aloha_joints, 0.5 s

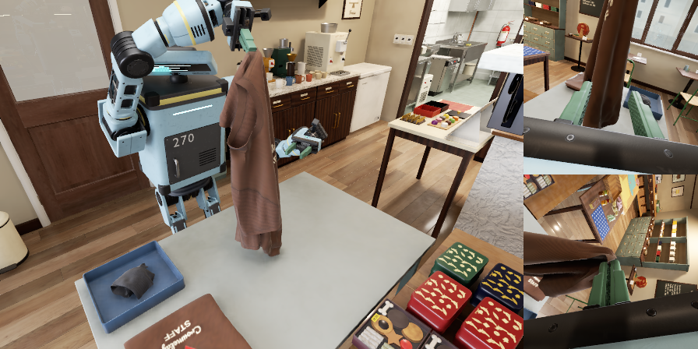R joints 150 0 -95 61 -105 97 158, 514 -39 1548, 83 -32 -45, 44 -10 89, 2. L joints 31 27 6 105 105 -77 -50, 462 211 1159, 28 -96 -3, -96 -28 0, 50. Torso joints 514. Base. Camera 1108 -527 1649, -64 57 -51, 66 75 0
[0.534, 0.468, 0.107, 1.840, 1.840, -1.345, -0.865, 0.45, 2.626, 0.008, -1.665, 1.072, -1.830, 1.700, 2.760, 0.02, 0.514, 0.000, 0.000, 0.000]

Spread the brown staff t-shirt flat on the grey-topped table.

[0.433, 0.398, 0.013, 2.099, 1.510, -1.090, -0.641, 0.43, 2.567, -0.077, -1.754, 0.958, -2.035, 1.760, 2.845, 0.00, 0.515, 0.000, 0.000, 0.000]
